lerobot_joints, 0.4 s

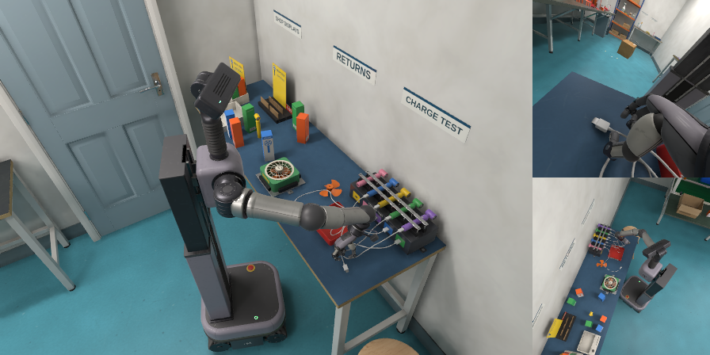R joints 89 28 53 63 110 98 34, 464 -251 30, 2 -36 -93, -100 -3 0, 17, tips 14 19 91, 14 60 92, 5 36 62, -8 34 55. Torso joints 772. Base. Camera 165 -1030 1260, 3 73 -69, 99 -12 -9
{"j1.pos": 89.5, "j2.pos": 28.4, "j3.pos": 52.6, "j4.pos": 63.5, "j5.pos": 110.0, "j6.pos": 98.1, "j7.pos": 34.5, "grip.pos": 21, "thumb_x.pos": 14.1, "thumb_y.pos": 19.0, "thumb_z.pos": 90.5, "index_x.pos": 14.1, "index_y.pos": 59.9, "index_z.pos": 91.7, "middle_x.pos": 5.5, "middle_y.pos": 36.4, "middle_z.pos": 62.4, "ring_x.pos": -8.2, "ring_y.pos": 33.9, "ring_z.pos": 55.3, "t1.pos": 771.8, "forward.pos": 0.0, "left.pos": 0.0, "turn_left.pos": 0.0}

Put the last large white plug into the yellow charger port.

{"j1.pos": 86.6, "j2.pos": 28.0, "j3.pos": 50.9, "j4.pos": 61.7, "j5.pos": 106.9, "j6.pos": 95.2, "j7.pos": 29.9, "grip.pos": 21, "thumb_x.pos": 14.1, "thumb_y.pos": 18.8, "thumb_z.pos": 90.5, "index_x.pos": 14.1, "index_y.pos": 60.0, "index_z.pos": 91.6, "middle_x.pos": 5.5, "middle_y.pos": 36.4, "middle_z.pos": 61.8, "ring_x.pos": -8.2, "ring_y.pos": 34.0, "ring_z.pos": 55.1, "t1.pos": 771.8, "forward.pos": 0.0, "left.pos": 0.0, "turn_left.pos": 0.0}
